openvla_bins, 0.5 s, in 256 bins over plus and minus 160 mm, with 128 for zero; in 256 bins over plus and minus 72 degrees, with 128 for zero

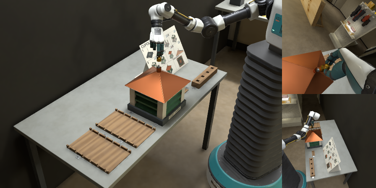R 100 -226 1768, -2 82 58, 3 58 -82, 17, tips 15 29 124, 24 60 125, 6 60 125, -10 42 56, -22 42 51. Base. Camera 1222, 1 -81 -58

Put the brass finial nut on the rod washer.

127 132 129 128 128 128 5 127 128 128 128 128 128 128 128 128 128 128 128 128 128 128 128 128 128
